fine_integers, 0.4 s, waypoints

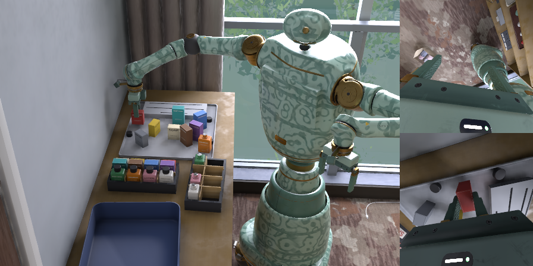R 428 -613 75, 0 0 -100, -71 -71 0, 30. L 284 357 217, 0 0 -100, 0 -100 0, 110. Base. Camera 1517 1092 1352, -53 -62 -57, -76 65 0
42786,-61288,7505,29032,-11989,-7,3011,28426,35720,21693,-31413,-15,16,11000,0,0,0

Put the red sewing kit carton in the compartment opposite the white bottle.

42914,-60039,15939,29043,-11984,3,2725,28422,35764,21679,-31416,-13,7,11000,-5,-5,-3
